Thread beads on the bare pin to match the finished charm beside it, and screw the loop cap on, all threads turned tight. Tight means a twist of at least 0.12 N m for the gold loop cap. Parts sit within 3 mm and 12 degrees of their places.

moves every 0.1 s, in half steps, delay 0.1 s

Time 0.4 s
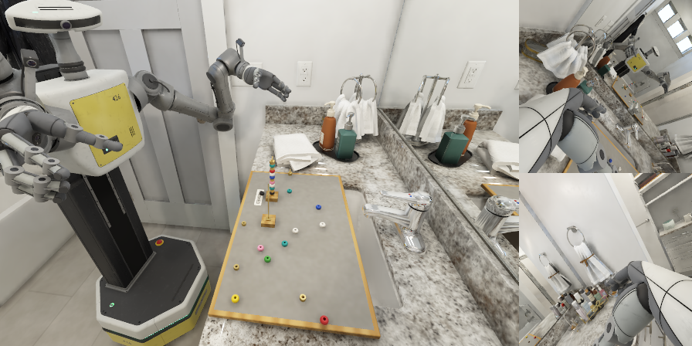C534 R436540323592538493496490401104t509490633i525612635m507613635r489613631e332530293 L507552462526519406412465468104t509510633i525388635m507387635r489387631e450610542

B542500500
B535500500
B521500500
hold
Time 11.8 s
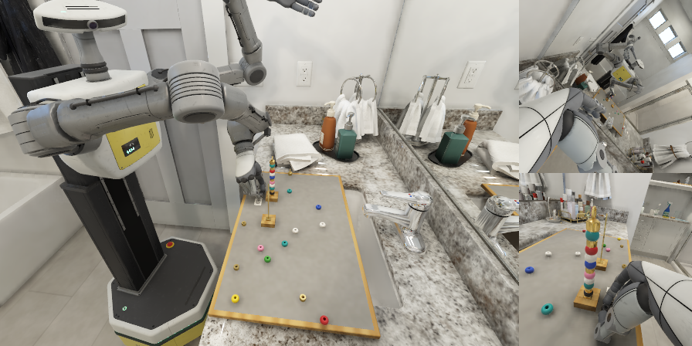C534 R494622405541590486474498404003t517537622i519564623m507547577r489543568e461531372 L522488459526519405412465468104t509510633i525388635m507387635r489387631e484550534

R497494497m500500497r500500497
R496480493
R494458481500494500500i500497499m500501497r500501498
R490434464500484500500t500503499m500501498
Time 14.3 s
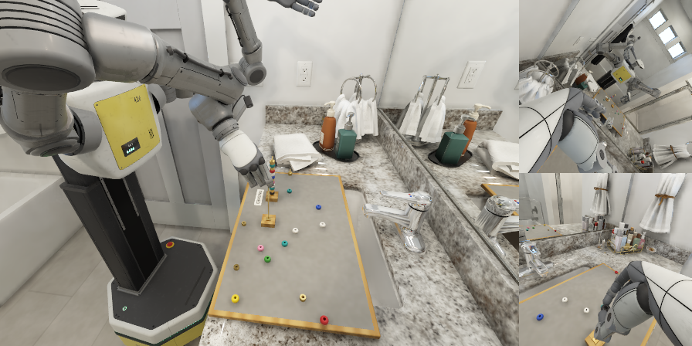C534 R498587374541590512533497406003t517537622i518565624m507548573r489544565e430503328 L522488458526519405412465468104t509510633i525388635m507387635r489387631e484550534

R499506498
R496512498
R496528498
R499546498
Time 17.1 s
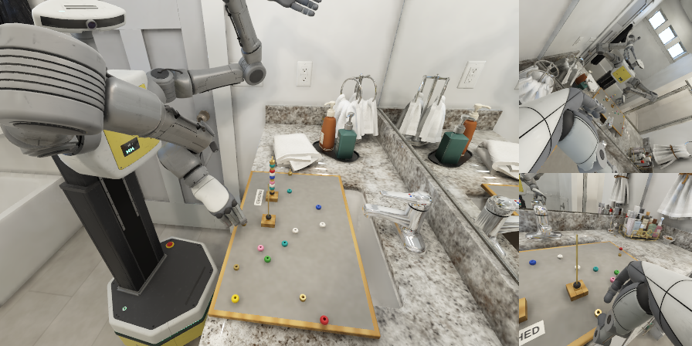C534 R477616372536591521555498416009t517533622i518569623m507547579r489543571e433515321 L522488458526519405412465468104t509510633i525388635m507387635r489387631e484550534

Rm500500501
hold
hold
R510502499
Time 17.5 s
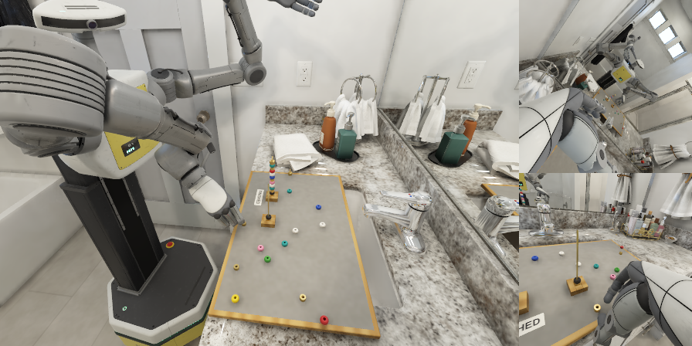C534 R476616372536591521555498417009t517533622i518569623m507547580r489543571e433515321 L522488458526519405412465468104t509510633i525388635m507387635r489387631e484550534

R520506498499500498500
R521510497
R517514498
R507516499
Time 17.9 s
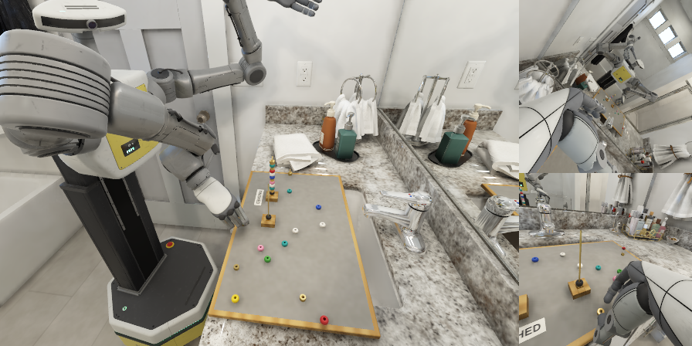C534 R480618372536591521555497417009t517533622i518569623m507547580r489543571e435517322 L522488458526519405412465468104t509510633i525388635m507387635r489387631e484550534

R500518500t500502500i499499500
R499512498t501505500i500495500
R499508498t501505500
R497504500t501505500i501495500
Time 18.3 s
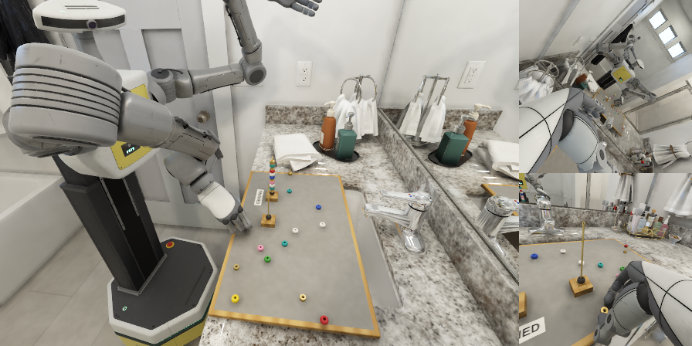C534 R481621372536591521555497417004t517536622i518566624m507547580r489543571e436519322 L522488458526519405412465468104t509510633i525388635m507387635r489387631e484550534

Rt501505500i501495500
Rt501505500i501495500
Rt500502499i500498499m500500499
Rt500503498i500497497m500500497r500500497
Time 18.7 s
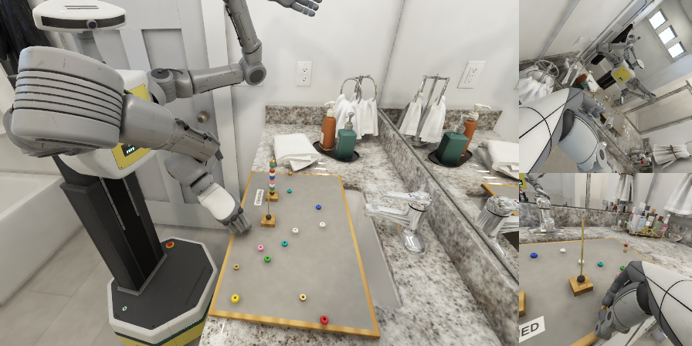C534 R481622372536591521555497417000t518540623i519562625m507547580r489543571e436520322 L522488458526519405412465468104t509510633i525388635m507387635r489387631e484550534

Rt500503498m500500496
Rt501505499i501495499r500500497
Rm500500497r500500497
Rm500500497r500500497
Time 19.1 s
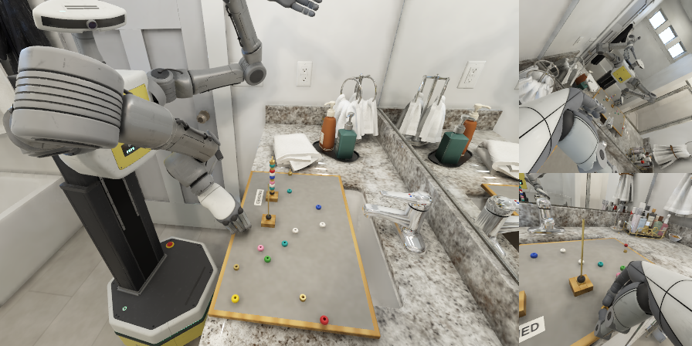C534 R481622372536591521555497417000t518540622i519562624m507547576r489543568e436520322 L522488458526519405412465468104t509510633i525388635m507387635r489387631e484550534

Rm500500497r500501497
hold
Rm500500498r500501499
hold
hold
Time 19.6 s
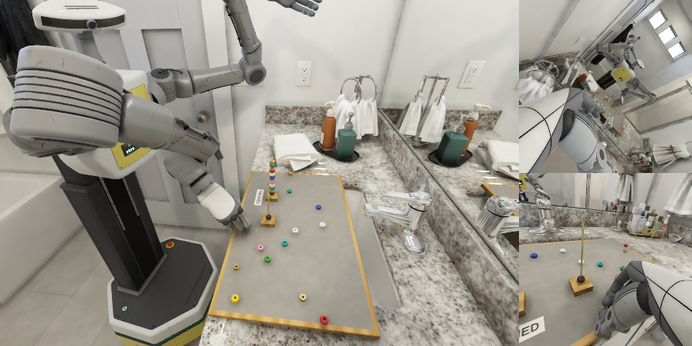C534 R481621372536591521555497417000t518540623i519562624m507547572r489545564e436520322 L522488458526519405412465468104t509510633i525388635m507387635r489387631e484550534

R498486501
R501468502
R508442501500496500500i500496498
R517420498500492500500t500503499m500500501e451438487
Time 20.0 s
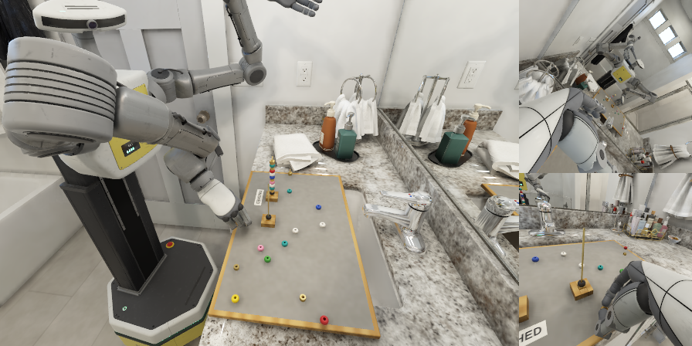C534 R482615372536591521556497417000t518540623i519562624m507547572r489545564e433515321 L522488458526519405412465468104t509510633i525388635m507387635r489387631e484550534

R527404495500488500500r500500501e439432485
R534400494500488500500e437440483
R537404494500490500500i501497498e444454485
R536412498502492499500e455464491
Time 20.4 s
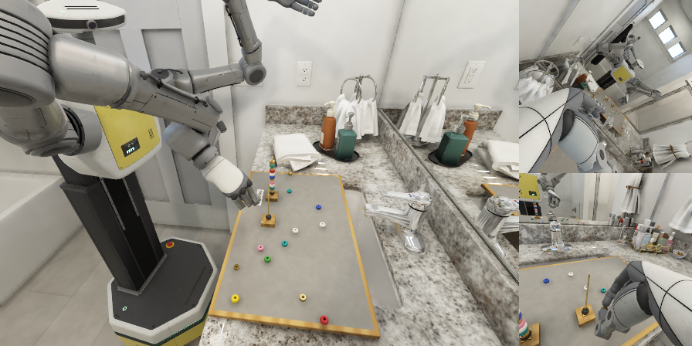C534 R488596371534591523562497422000t518540623i519562624m507547573r489545565e421502318 L522488458526519405412465468104t509510633i525388635m507387635r489387631e484550534

R528432502
R521456503500498500500
R511478504
hold
